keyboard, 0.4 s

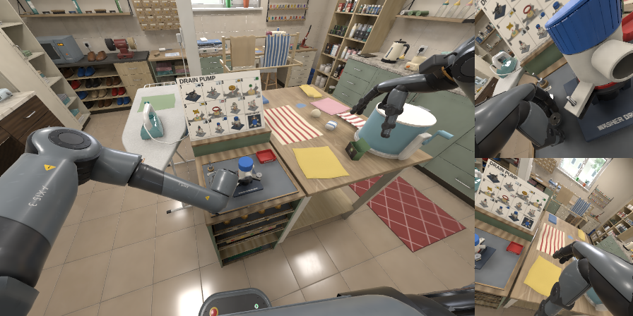R 363 235 375, -8 100 -4, -3 4 100, 96, tips 17 -13 122, 29 106 123, 6 107 125, -13 40 67. L -70 595 390, 0 100 0, 46 0 -89, 33, tips 17 -22 124, 26 -71 124, 6 -72 125, -13 -40 66. Base. Head -6 46. Camera 620, 0 71 70, 100 0 0

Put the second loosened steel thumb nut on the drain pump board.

R> a41 f35 w39 k2 e5 j2 L> x1 thumb 1 0 0 index 0 -1 1
